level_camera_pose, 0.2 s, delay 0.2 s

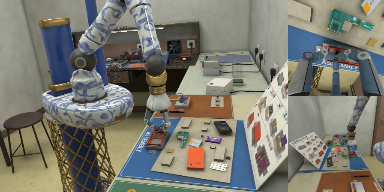R 23 436 864, 0 100 0, -55 0 -84, 8, tips 0 -12 133, 11 6 133, -10 6 132. Base. Camera 474, -3 32 95, 100 10 0
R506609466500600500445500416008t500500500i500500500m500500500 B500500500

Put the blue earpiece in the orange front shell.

R504610471500600500428500431000t500503498i495497496m504498497
